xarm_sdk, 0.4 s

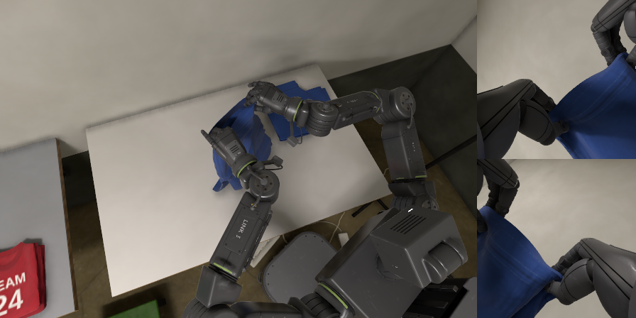R 590 -24 427, 69 26 -68, 63 24 74, 1, tips 13 26 103, 18 40 105, 3 39 106, -11 38 102, -23 70 92. L 569 100 426, 73 -5 -68, -67 6 -74, 0, tips 14 -27 103, 18 -39 105, 3 -38 105, -10 -38 102, -24 -73 93. Base. Camera 276 303 1080, 29 -27 -92, -67 -74 1
right.set_servo_cartesian([590.0, -23.5, 427.1, 132.7, 0.1, 110.6])
right.set_gripper_position(8)
right.move_thumb(12.9, 26.3, 103.1)
right.move_index(18.1, 39.8, 104.8)
right.move_middle(2.9, 39.5, 106.1)
right.move_ring(-10.9, 38.4, 101.9)
right.move_little(-23.3, 69.9, 92.3)
left.set_servo_cartesian([569.3, 100.2, 426.4, -132.6, 0.4, -94.5])
left.set_gripper_position(0)
left.move_thumb(13.6, -27.0, 103.0)
left.move_index(17.7, -39.2, 104.5)
left.move_middle(3.4, -38.0, 105.0)
left.move_ring(-10.4, -37.6, 102.2)
left.move_little(-23.5, -72.5, 92.5)
base.move(0.0, 0.0, 0.0)

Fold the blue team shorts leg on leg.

right.set_servo_cartesian([587.8, -24.1, 464.5, 129.0, 0.2, 109.9])
right.set_gripper_position(0)
right.move_thumb(18.9, 65.0, 79.3)
right.move_index(14.0, 15.3, 89.8)
right.move_middle(5.3, 25.6, 97.0)
right.move_ring(-10.8, 38.7, 102.1)
left.set_servo_cartesian([567.0, 99.4, 463.4, -128.5, 0.3, -94.1])
left.move_thumb(18.3, -64.6, 80.2)
left.move_index(14.1, -15.4, 89.9)
left.move_middle(4.7, -26.2, 97.4)
left.move_ring(-10.5, -38.5, 102.2)
left.move_little(-23.3, -73.0, 92.6)
